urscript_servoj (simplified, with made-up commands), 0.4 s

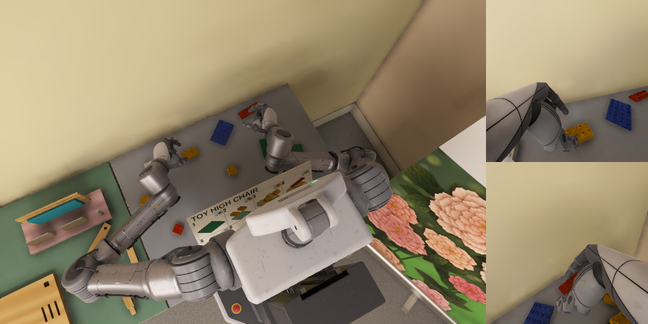R joints 14 32 -53 134 -20 -94 124, 523 -139 111, 52 44 -73, 64 -77 0, 26, tips 14 21 134, 16 80 135, 7 47 80, -11 43 71. L joints 23 57 -57 129 15 -50 94, 524 134 65, 1 -55 -84, -100 -2 0, 29, tips 13 -19 134, 16 -82 135, 7 -47 80, -11 -44 71. Torso joints 721. Base. Camera 16 186 1335, 28 -18 -94, -45 -89 4
right: servoj([0.2431, 0.5654, -0.9164, 2.3304, -0.3535, -1.6321, 2.1601])
right: rq_move(190)
right: set_thumb([0.014, 0.021, 0.134])
right: set_index([0.016, 0.080, 0.135])
right: set_middle([0.007, 0.047, 0.080])
right: set_ring([-0.011, 0.043, 0.071])
left: servoj([0.4003, 0.9904, -0.9876, 2.2494, 0.2637, -0.8641, 1.6453])
left: rq_move(184)
left: set_thumb([0.013, -0.019, 0.134])
left: set_index([0.016, -0.082, 0.135])
left: set_middle([0.007, -0.047, 0.080])
left: set_ring([-0.011, -0.044, 0.071])
set_torso([0.721])
set_base([0.000, 0.000, 0.0000])

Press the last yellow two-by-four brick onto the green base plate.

right: rq_move(191)
left: servoj([0.3828, 0.9597, -0.9904, 2.2293, 0.2315, -0.8709, 1.6503])
left: set_thumb([0.013, -0.020, 0.134])
left: set_middle([0.007, -0.048, 0.080])
left: set_ring([-0.011, -0.044, 0.070])
